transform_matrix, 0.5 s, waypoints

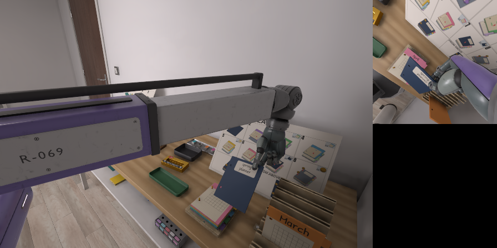R 733 -27 187, -73 -24 -64, 60 22 -77, 0, tips 16 40 122, 23 54 121, 8 51 123, -8 28 64, -17 31 56. Base. Camera 321 -305 517, 46 80 -38, 87 -49 1
matrix: -0.324 0.597 -0.734 0.733 0.946 0.223 -0.235 -0.027 0.023 -0.770 -0.637 0.187; gripper: 0.000; thumb: 0.016 0.040 0.122; index: 0.023 0.054 0.121; middle: 0.008 0.051 0.123; ring: -0.008 0.028 0.064; little: -0.017 0.031 0.056
base: 0.000 0.000 0.000

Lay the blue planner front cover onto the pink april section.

matrix: -0.318 0.392 -0.863 0.715 0.948 0.160 -0.276 0.000 0.030 -0.906 -0.422 0.125; thumb: 0.017 0.062 0.112; index: 0.022 0.047 0.119; middle: 0.005 0.039 0.116; ring: -0.009 0.029 0.062; little: -0.017 0.031 0.057
